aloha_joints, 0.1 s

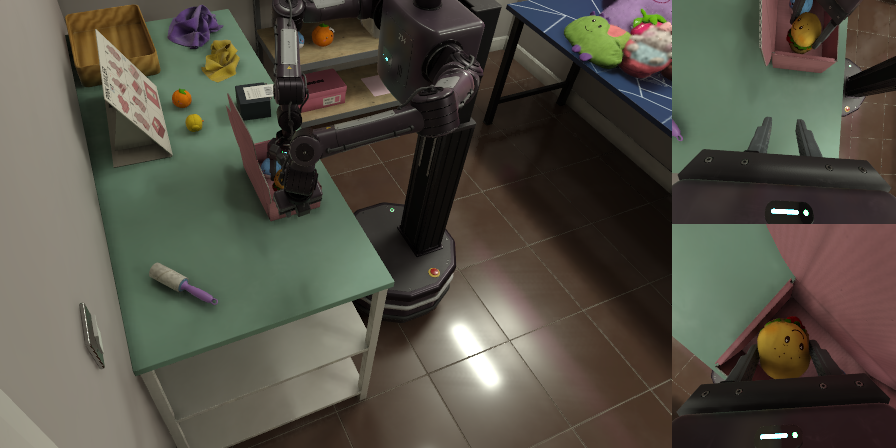R joints 91 6 -107 81 -63 -2 -64, 503 67 879, 13 16 -98, 76 -65 0, 70. L joints 116 45 -133 74 -64 46 -148, 554 296 991, -9 -39 -91, -100 0 9, 34. Torso joints 738. Base. Camera 878 1194 2015, -29 -60 -75, -92 40 4
[2.026, 0.782, -2.313, 1.294, -1.114, 0.811, -2.582, 0.31, 1.585, 0.106, -1.862, 1.419, -1.099, -0.039, -1.114, 0.64, 0.738, 0.000, 0.000, 0.000]

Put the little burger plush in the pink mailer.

[2.025, 0.781, -2.313, 1.293, -1.114, 0.812, -2.582, 0.31, 1.585, 0.109, -1.862, 1.421, -1.098, -0.039, -1.114, 0.63, 0.738, 0.000, 0.000, 0.000]
